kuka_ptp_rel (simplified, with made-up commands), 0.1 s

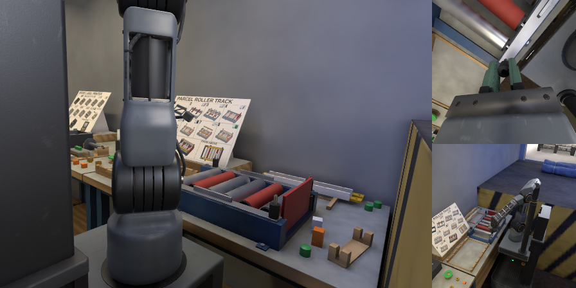R joints -55 -13 137 -24 62 112, 260 170 131, 26 -25 -93, -71 -71 0, 20. Torso joints 434. Base. Camera -223 -362 299, 79 59 -17, 60 -80 6

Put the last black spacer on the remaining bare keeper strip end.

PTP_REL {A1 0.03, A2 0.83, A3 0.68, A4 -0.36, A5 -1.38, A6 0.69}
GRIP(0.0)
